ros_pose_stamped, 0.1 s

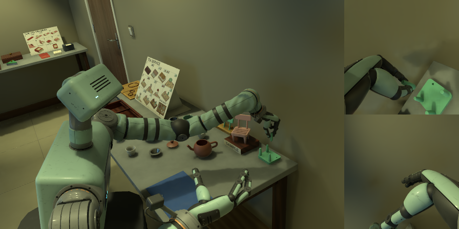R 425 -303 412, 30 94 17, 95 -30 -4, 81, tips 13 -10 103, 18 89 104, 3 90 105. L 758 254 116, 0 0 -100, -99 -16 0, 2, tips 14 -27 104, 14 -46 106, 5 -37 55. Base. Camera 334 -787 802, 3 89 -45, 99 -10 -14
right_pose: {position: {x: 0.4253, y: -0.3028, z: 0.4118}, orientation: {x: -0.528, y: -0.367, z: -0.610, w: 0.463}}
right_gripper: {position: 0.0806}
right_thumb: {thumb_x: 0.0126, thumb_y: -0.0103, thumb_z: 0.1033}
right_index: {index_x: 0.0178, index_y: 0.0890, index_z: 0.1043}
right_middle: {middle_x: 0.0034, middle_y: 0.0896, middle_z: 0.1053}
left_pose: {position: {x: 0.7582, y: 0.2542, z: 0.1158}, orientation: {x: 0.763, y: -0.646, z: 0.000, w: 0.000}}
left_gripper: {position: 0.0017}
left_thumb: {thumb_x: 0.0136, thumb_y: -0.0269, thumb_z: 0.1043}
left_index: {index_x: 0.0138, index_y: -0.0456, index_z: 0.1061}
left_middle: {middle_x: 0.0053, middle_y: -0.0369, middle_z: 0.0547}
base: {forward: 0.0000, left: 0.0000, turn_left: 0.000}

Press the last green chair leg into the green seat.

right_pose: {position: {x: 0.4250, y: -0.3030, z: 0.4119}, orientation: {x: -0.527, y: -0.367, z: -0.610, w: 0.463}}
left_pose: {position: {x: 0.7600, y: 0.2509, z: 0.0945}, orientation: {x: 0.762, y: -0.648, z: 0.001, w: 0.000}}
left_gripper: {position: 0.0004}
left_thumb: {thumb_x: 0.0140, thumb_y: -0.0331, thumb_z: 0.1026}
left_index: {index_x: 0.0148, index_y: -0.0389, index_z: 0.1040}
left_middle: {middle_x: 0.0053, middle_y: -0.0369, middle_z: 0.0550}
base: {forward: 0.0000, left: -0.0001, turn_left: 0.000}
